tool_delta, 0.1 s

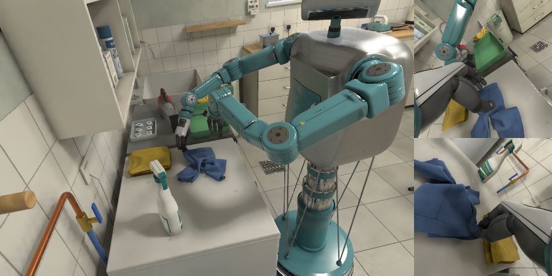R -181 651 964, -15 99 -4, -33 -8 -94, 0, tips 15 40 124, 21 51 126, 6 49 124. L -14 547 899, 0 100 0, 36 0 -93, 44, tips 15 -18 125, 21 -76 126, 4 -77 125. Base. Camera 1555, -6 53 84, 99 10 0

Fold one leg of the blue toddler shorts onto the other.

R500501501500499498500t504532484i497476488m499491495 L511491505500500502499t500501500i500499500m500500500
